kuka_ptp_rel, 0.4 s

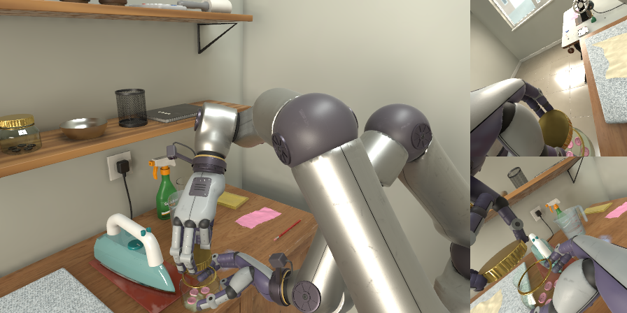R joints -61 54 116 64 -67 46, 449 161 133, 65 66 -37, 71 -70 0, 71, tips 17 6 137, 26 94 138, 5 94 138, -11 28 70. L joints -31 34 88 -33 103 157, 449 183 224, 1 0 -100, 44 -90 1, 60, tips 16 -12 136, 26 -88 138, 5 -88 138, -11 -28 71. Camera 61 556 603, 58 -74 -33, -79 -61 0

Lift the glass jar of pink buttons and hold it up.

R: PTP_REL {A1 -0.66, A2 -1.44, A3 -0.04, A4 -0.12, A5 1.39, A6 -1.40}
R: GRIP(55.7)
L: PTP_REL {A1 0.47, A2 1.73, A3 -3.81, A4 3.14, A5 2.72, A6 4.21}
L: GRIP(45.2)
